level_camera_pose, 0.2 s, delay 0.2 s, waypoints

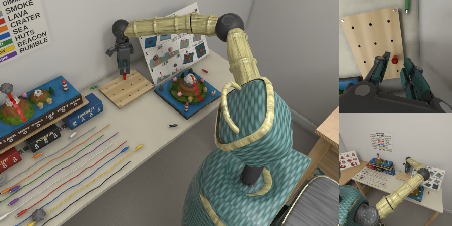R -159 1114 1236, 0 100 0, -31 0 95, 37. Base. Camera 1204, 5 76 65, 100 -6 0
R460778559500600500469500595037 B500500500

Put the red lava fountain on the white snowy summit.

R461779559500600500470500595037
